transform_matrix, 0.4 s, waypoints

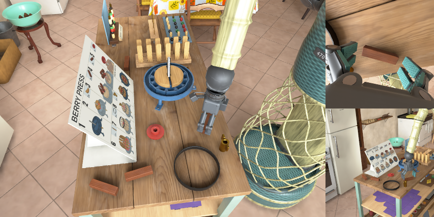R 586 -15 34, 1 0 -100, -68 -74 -1, 110. Base. Camera 909 414 726, -19 -61 -77, -95 32 -1
matrix: 0.737 -0.676 0.011 0.586 -0.676 -0.737 -0.002 -0.015 0.009 -0.005 -1.000 0.034; gripper: 0.110
base: 0.000 0.000 0.000

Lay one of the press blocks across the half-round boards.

matrix: 0.737 -0.676 0.012 0.587 -0.676 -0.737 -0.002 -0.018 0.010 -0.007 -1.000 0.016; gripper: 0.109
